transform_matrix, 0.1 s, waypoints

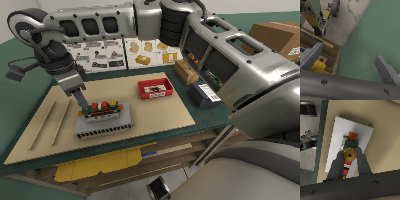R 448 22 143, 0 0 -100, 98 22 0, 25. L 20 375 246, 0 0 -100, 0 100 0, 110. Base. Head -30 45. Camera 110 -41 408, 61 -36 -70, -51 -86 0
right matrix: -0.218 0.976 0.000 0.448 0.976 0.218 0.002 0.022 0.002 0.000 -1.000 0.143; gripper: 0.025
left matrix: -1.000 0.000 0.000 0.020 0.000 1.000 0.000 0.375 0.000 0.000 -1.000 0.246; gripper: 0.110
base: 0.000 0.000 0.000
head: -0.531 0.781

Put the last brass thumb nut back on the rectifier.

right matrix: -0.218 0.976 0.003 0.448 0.976 0.218 -0.003 0.021 -0.004 0.002 -1.000 0.133; gripper: 0.000
left matrix: -1.000 0.000 0.000 0.019 0.000 1.000 0.000 0.375 0.000 0.000 -1.000 0.246
head: -0.525 0.780
